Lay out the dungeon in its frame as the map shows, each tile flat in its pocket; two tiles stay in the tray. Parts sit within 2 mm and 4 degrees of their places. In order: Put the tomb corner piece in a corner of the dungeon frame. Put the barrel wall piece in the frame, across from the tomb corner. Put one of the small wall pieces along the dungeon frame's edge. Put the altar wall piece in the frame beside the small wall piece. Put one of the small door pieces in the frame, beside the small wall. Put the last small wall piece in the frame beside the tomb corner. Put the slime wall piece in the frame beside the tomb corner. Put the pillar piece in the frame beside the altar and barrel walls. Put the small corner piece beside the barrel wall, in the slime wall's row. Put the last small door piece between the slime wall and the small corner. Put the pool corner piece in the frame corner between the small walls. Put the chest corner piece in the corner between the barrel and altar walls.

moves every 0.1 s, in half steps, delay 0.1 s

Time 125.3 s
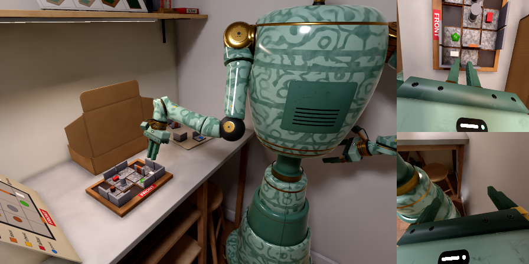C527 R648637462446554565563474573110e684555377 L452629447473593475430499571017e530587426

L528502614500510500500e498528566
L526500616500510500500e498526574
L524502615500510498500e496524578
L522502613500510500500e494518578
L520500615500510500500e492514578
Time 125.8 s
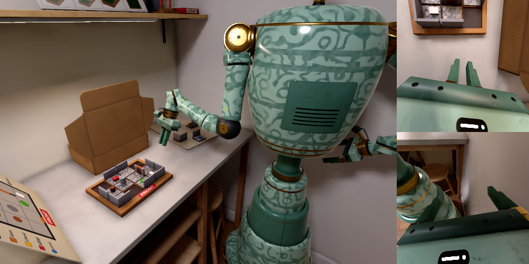C527 R648637462446554565563474573110e684555377 L459630476471593477436499577017e529594443

L518500615500510500500e490510580
L514500615500508500500e488504579
L514500615500508500500e484500579
L512500617500510500500
L510502617502510500500
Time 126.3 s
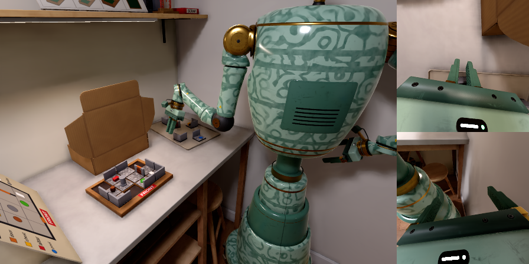C527 R648637463446554565563474573110e684555377 L464630510469593478444500583017e525596469

L508502617502510502500
L508502617500510502500e472478575
L506504616500510500500e466472574
L504508610500510500500
L505510598502510500500
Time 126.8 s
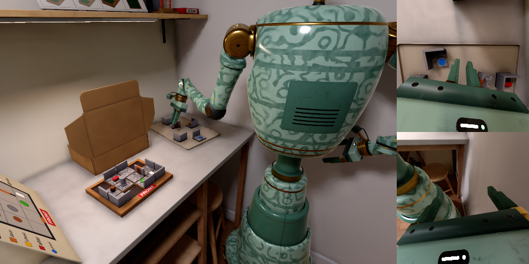C527 R648637462446554565563474573110e684555377 L466631538467592480450500587017e520591486

L503510582502510500500
L503508554502508500500
L500506530
L501504512502502500500
hold
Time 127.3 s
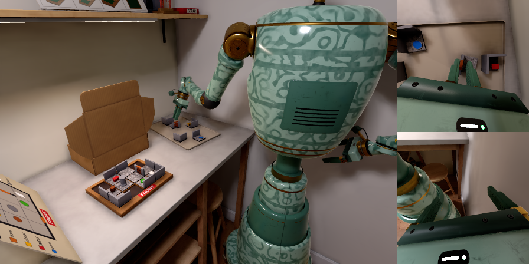C527 R648637463446554565563474573110e684555377 L466633556465592483456500590017e515584499

hold
hold
hold
L500506496
L498514492
L498526492
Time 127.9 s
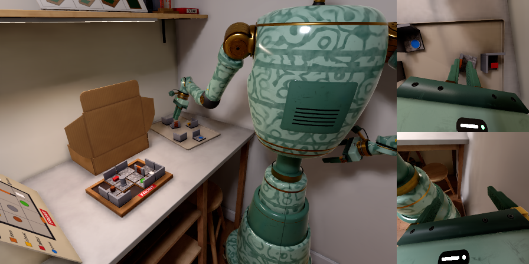C527 R648637463446554565563474573110e684555377 L466634556465592483456500590017e515585499

L500534494
L500534496
L500530498e486498495
L500520500
L500512500
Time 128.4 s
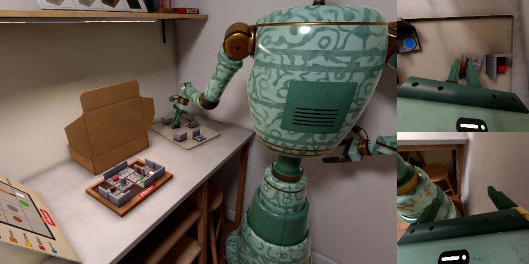C527 R648637463446554565563474573110e684555377 L466642555465592483456500590017e513585497

hold
hold
L500498500500500500483
hold
hold
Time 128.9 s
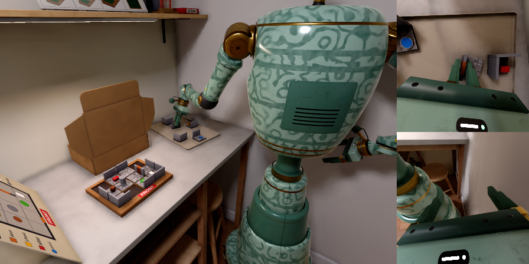C527 R648637463446554565563474573110e684555377 L466643555465592483456500590006e513585497

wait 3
L500490500
L500478500
L500458500
L500442498
L501438490500498500500
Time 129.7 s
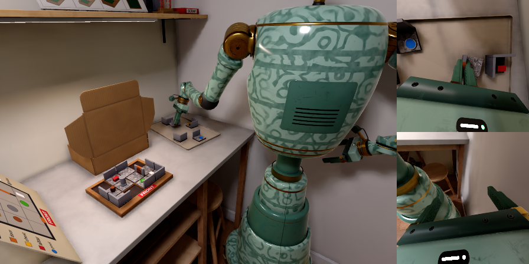C527 R648637463446554565563474573110e684555377 L466638555465592483456500590006e514585497

L501444476500496500500
L501460450500494500500
L500476424498490500500e525526455
L499490402498490500500
L498496388498490500500
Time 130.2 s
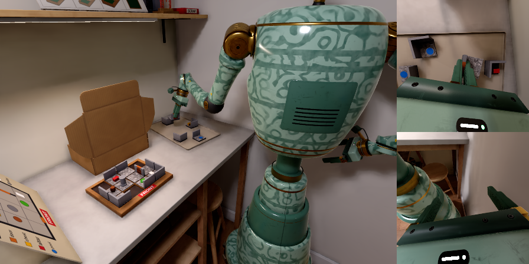C527 R648637463446554565563474573110e684555377 L466626546466592483453499588006e520589492

L498498384498490500500
L498500386498488500500e526522427
L496500386498488500500e520518423
L492500385498490500500
L492500385498490500500
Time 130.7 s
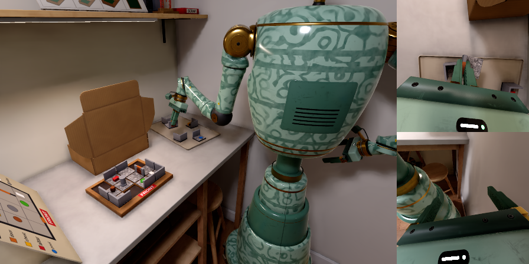C527 R648637463446554565563474573110e684555377 L466625516467592480445499583006e527596473

L492500387498490500500e518502427
L490500387498490500500e512498425
L486498387498490500500e510496424
L484498389500490500500e510492428
L482498391500490500500e508488428
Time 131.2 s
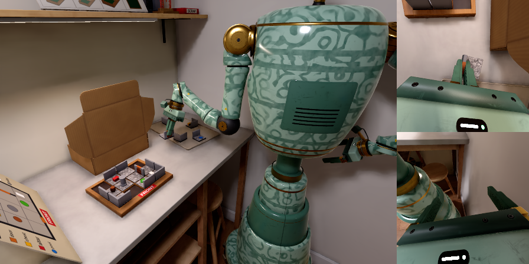C527 R648637462446554565563474573110e684555377 L463625487469592476438499578006e532596453

L480498393500490500500e504482428
L478500393498490500500e502480430
L476498392498490500500e500476432
L474498392500490500500e498474434
L474498392500490500500e496472436
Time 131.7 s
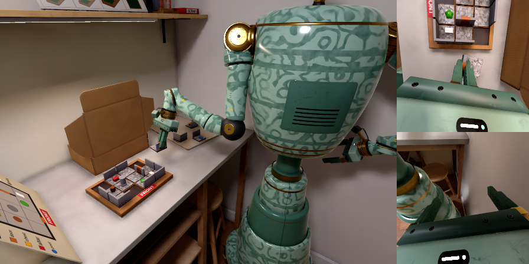C527 R648637462446554565563474573110e684555377 L457625455472592473430500572006e533590431

L472498394500490500500e495470442
L470498394498490500500e493468446
L468500394498490500500
L468504398500490502500
L467506402500490502500
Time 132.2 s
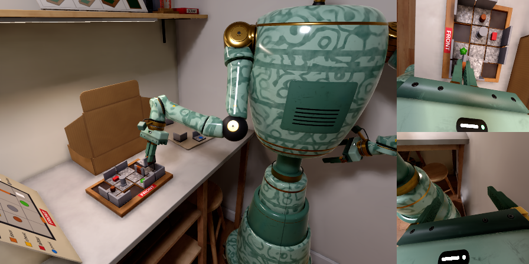C527 R648637462446554565563474573110e684555377 L450625430475592471425500566006e531584420

L473506416500490500500
L478506433500492500500
L484504455
L491502473498496502500
hold
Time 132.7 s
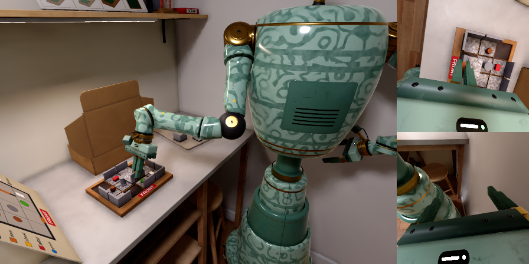C527 R648637462446554565563474573110e684555377 L443627409477592469420500560006e527578413

hold
hold
L500500500
hold
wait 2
L500502500502500498500
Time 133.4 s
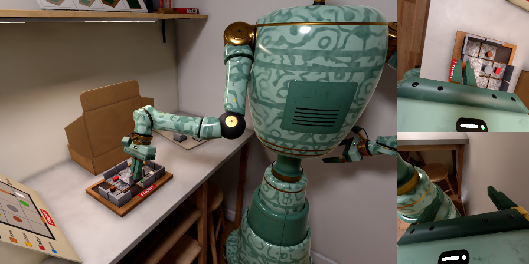C527 R648637462446554565563474573110e684555377 L442627408476592468419500559006e527578413

L500508500
L500518500
L500528500
L502534500
L502534500
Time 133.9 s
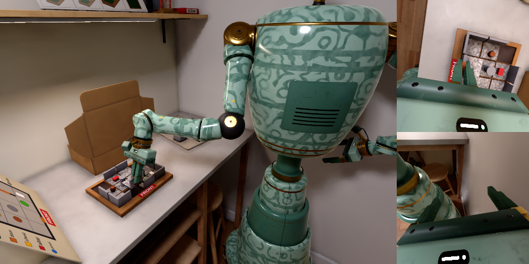C527 R648637462446554565563474573110e684555377 L442632408477592469419500559006e527579413

L500534500
L500530500
L500526500
L500520502
L500512500
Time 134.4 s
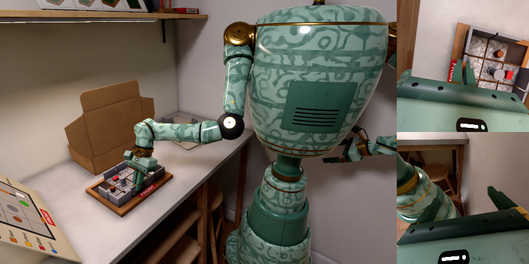C527 R648637462446554565563474573110e684555377 L443640408477592469419500559006e526580415

L500506500
hold
hold
hold
L500502500500500498511
hold
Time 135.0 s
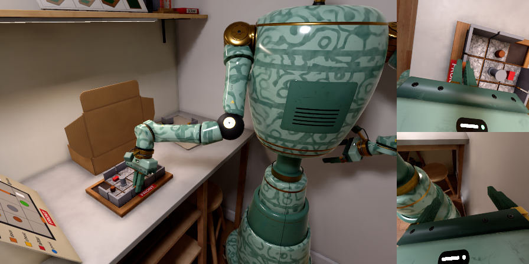C527 R648637462446554565563474573110e684555377 L443641408477592469419500559016e526580415

hold
hold
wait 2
L500490500
L500478500
L502462502
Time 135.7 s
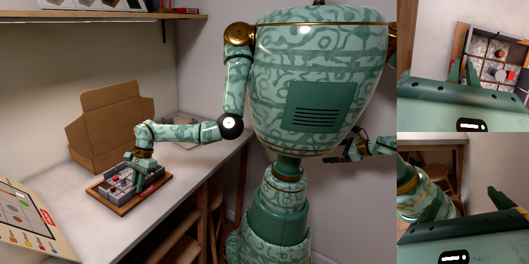C527 R648637462446554565563474573110e684555377 L442639408478592469419500559017e526580415

L502450506
L505454524504500498500
L509466547506502496500
L518484575506502494500
L523494597506502492500
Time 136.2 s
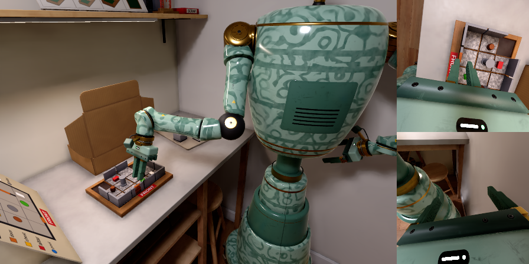C527 R648637462446554565563474573110e684555377 L444630415479594472420500560017e527580415

L526500608508502492500e496526540
L528502612508502492500
L530504614508502492500
L532504614508502492500
L534502612508504492500
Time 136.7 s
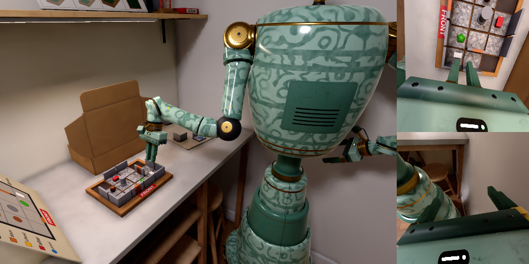C527 R648637462446554565563474573110e684555377 L453630446485597480421501561017e527589430

L536502612508504492500
L538502614508502492500e504526570
L538502612508502492500
L540502608508502492500
L542502611510502493500
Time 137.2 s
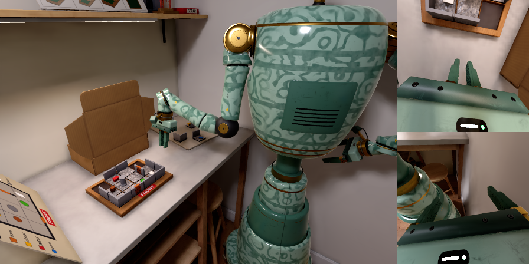C527 R648637463446554565563474573110e684555377 L461630473490599486423501563017e528595445

L546502611510502493500e518510571
L546504607508502494500
L548506607508504494500
L546510603508504492500e517500555
L543510591508502492500e510498541
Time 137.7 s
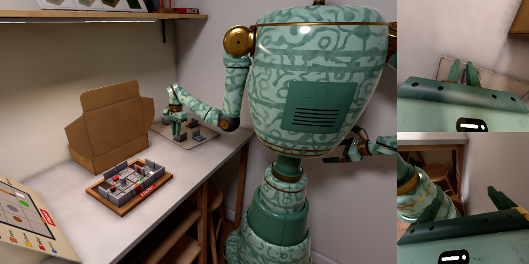C527 R648637462446554565563474573110e684555377 L474632501496600495424500565017e533597464

L534510574508502494500
L523506547508502496500
L513504527
L505502512502500498500
hold
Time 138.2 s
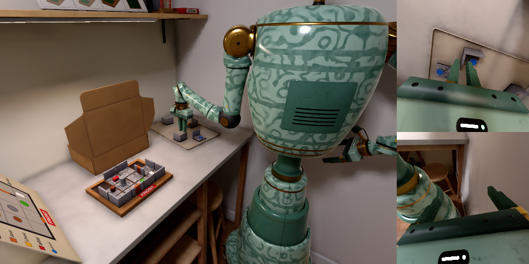C527 R648637462446554565563474573110e684555377 L480634516499600500425500566017e535597471

hold
hold
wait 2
L500506498
L502514498
L502524500502498500500
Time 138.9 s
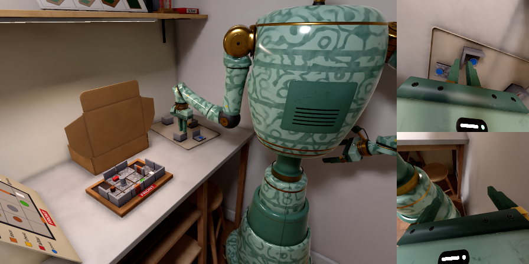C527 R648637463446554565563474573110e684555377 L480635516500600500425500566017e535597471

L502532502
L500534500
L500530500
L500520500
L500510500
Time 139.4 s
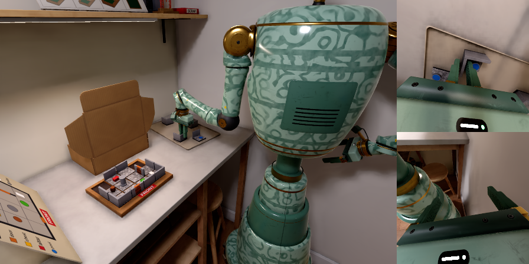C527 R648637463446554565563474573110e684555377 L481643516500600501424499565017e533597466

L500504500
hold
hold
L500500500500500498483
hold
L500498500500500500500
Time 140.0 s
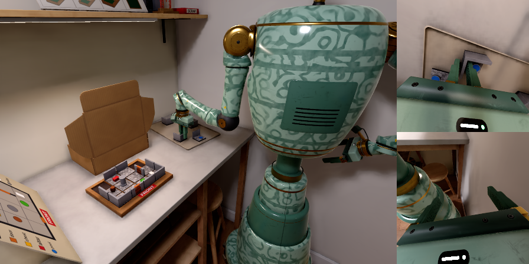C527 R648637462446554565563474573110e684555377 L481643516500600501424500565006e533597466

hold
hold
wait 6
L500490500
L500478500
L500456500e507500518
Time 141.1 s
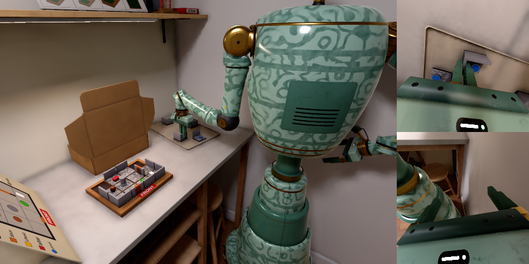C527 R648637463446554565563474573110e684555377 L481642516500600501424500566006e533597466

L500440500
L498438496500506500500
L496444494498514500500
L493460486498526500500
L491478479498534500500
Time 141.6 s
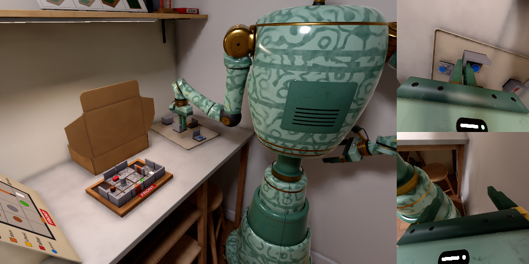C527 R648637463446554565563474573110e684555377 L480628515500600501429499571006e537596474

L488490471500538500500e487502479
L488496469500538500500e482504467
L486498469500538500500e480504465
L488500469500538498500e480502467
L486500469500538498500e480500465
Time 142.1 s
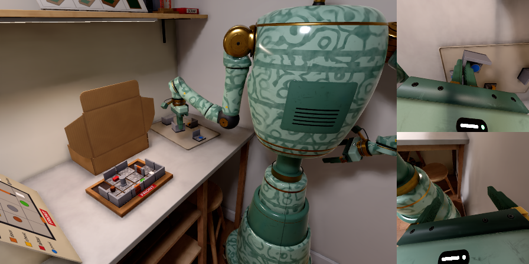C527 R648637462446554565563474573110e684555377 L477626508500600501458499591006e534597470

L486500469500538500500
L486498471500538500500
L486498471500538500500
L484498471500538500500e461492438
L484500469500538500500e447484417
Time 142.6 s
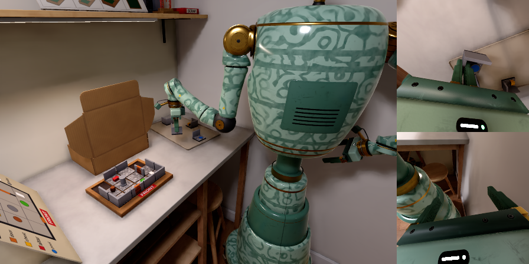C527 R648637463446554565563474573110e684555377 L473626499500600500495500600006e526596456

L484500469500538500500e445476415
L482498469500538500500e448470421
L482498471500538500500e450466429
L482498471500538498500e463472446
L480498471500538498500e480482467
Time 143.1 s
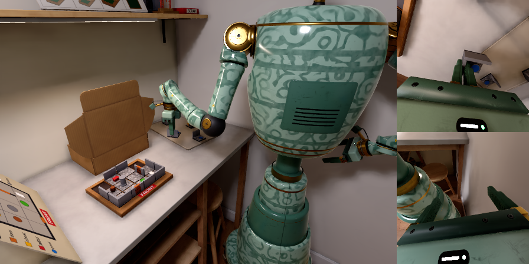C527 R648637463446554565563474573110e684555377 L468626492500600500526500596006e515590440

L478500471500538500500
L477500473500538500500
L477498473500538500500
L475498473500538500500
L475498473500538500500
